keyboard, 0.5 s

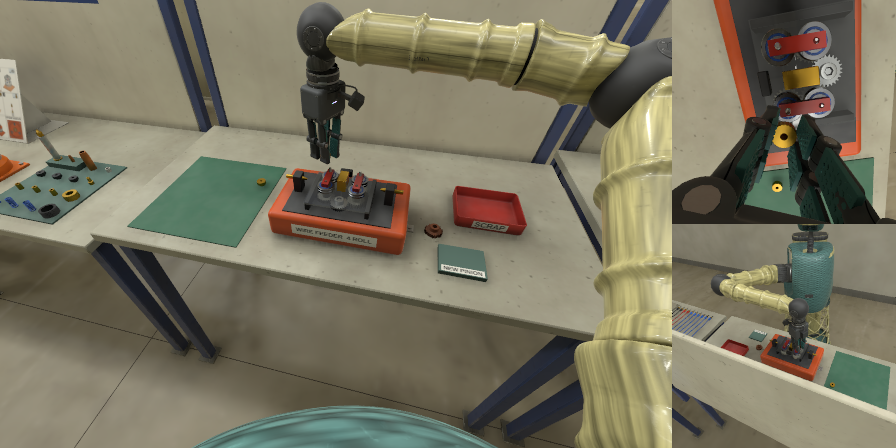R -25 354 608, 0 100 1, -64 1 -77, 21. Base. Head -7 44. Camera 531, 0 70 72, 100 0 0

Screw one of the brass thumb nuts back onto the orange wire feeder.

> d8 f9 s7 x9
